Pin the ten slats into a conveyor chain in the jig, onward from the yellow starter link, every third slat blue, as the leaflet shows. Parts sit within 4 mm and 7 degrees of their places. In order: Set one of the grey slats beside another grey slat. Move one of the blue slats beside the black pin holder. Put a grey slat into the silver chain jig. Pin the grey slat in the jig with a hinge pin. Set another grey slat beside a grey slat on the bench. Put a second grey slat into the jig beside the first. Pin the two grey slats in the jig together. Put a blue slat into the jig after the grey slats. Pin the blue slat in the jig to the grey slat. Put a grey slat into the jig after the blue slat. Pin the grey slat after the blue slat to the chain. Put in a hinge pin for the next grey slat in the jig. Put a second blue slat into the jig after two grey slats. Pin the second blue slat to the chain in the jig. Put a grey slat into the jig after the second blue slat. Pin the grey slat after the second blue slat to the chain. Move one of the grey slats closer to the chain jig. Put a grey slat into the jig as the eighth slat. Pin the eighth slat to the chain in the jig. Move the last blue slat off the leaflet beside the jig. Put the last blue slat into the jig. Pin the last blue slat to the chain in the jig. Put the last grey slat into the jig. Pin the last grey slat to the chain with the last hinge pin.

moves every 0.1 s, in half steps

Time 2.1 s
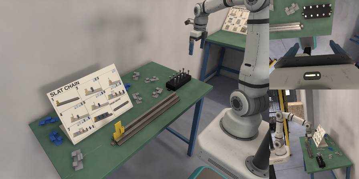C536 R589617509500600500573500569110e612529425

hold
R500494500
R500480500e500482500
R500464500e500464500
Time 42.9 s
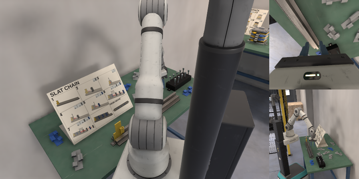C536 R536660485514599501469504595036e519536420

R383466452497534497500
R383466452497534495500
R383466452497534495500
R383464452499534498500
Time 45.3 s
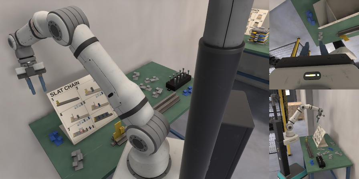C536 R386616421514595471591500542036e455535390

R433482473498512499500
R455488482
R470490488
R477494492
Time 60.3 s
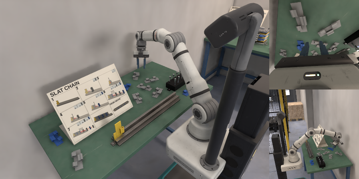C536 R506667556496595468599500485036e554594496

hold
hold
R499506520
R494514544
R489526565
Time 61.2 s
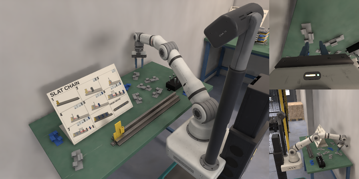C536 R501675573496595468599499485036e548614510

R491512510
R495506503
R498502501
hold
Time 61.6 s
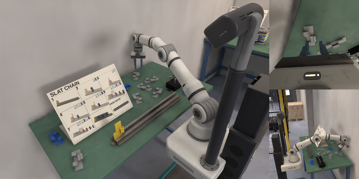C536 R500677574496595468599500485036e547617511

hold
hold
R498516493
R495532488499500502500
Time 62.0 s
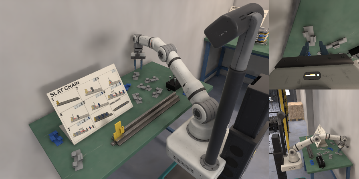C536 R500679573495595468599500485036e547617511

R493540486
R495538486
R495534486
R497530489
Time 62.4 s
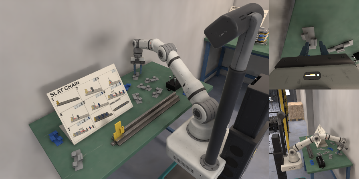C536 R498686571495594468599500485036e546615510

R500522494
R501516496
hold
R501502498
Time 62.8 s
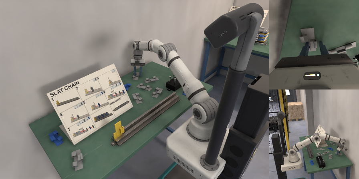C536 R498690570495594468599500485036e546615510

hold
R500500500500500500464
hold
hold
hold
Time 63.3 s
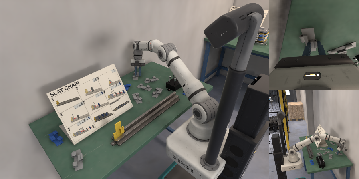C536 R498690570495594468599500485023e546615510

hold
hold
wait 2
R500478500
R501456498
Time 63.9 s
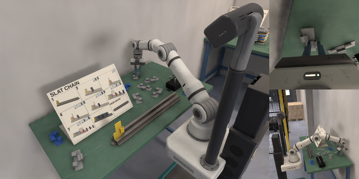C536 R498687570495594468599500485022e546615509

R501432490504496501500
R500418477510494503500
R500412448519492505500
R499416419525490507500
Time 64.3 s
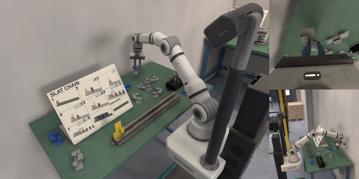C536 R498671562493597477599505490022e549601501

R500434394528486510500
R500458386530486510500
R499474380533484509500
R499480375535484509500
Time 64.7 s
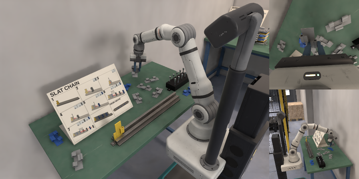C536 R498663538487599500599513503022e559577473

R499486373534484511500
R501488374534484511500
R499490375537482510500
R497492375539482510500
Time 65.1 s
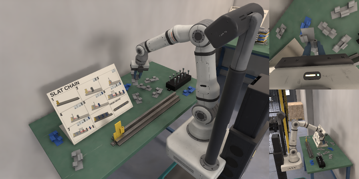C536 R498661511478594524596518520022e574566446

R497494373538482512500
R497494375536482512500
R497494381534482511500
R495496387532484511500
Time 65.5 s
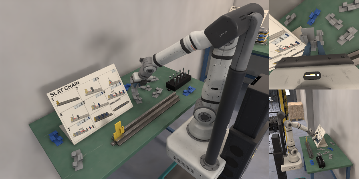C536 R498659485465582545591518537022e592564432

R496496385532484511500
R497496381534484511500
R496496379534484511500
R495498381534484511500
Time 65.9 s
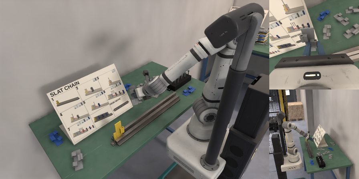C536 R498659463454568558585515550022e600565434

R494498378534486511500
R495500372535486509500
R494504370533486509500
R495510372531488508500
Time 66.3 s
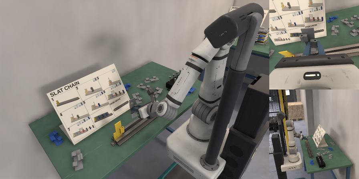C536 R497659433441546566577507564022e586564432

R489526395527490509500
R481540424523492506500
R474542466515494504500
R474534497508498502500
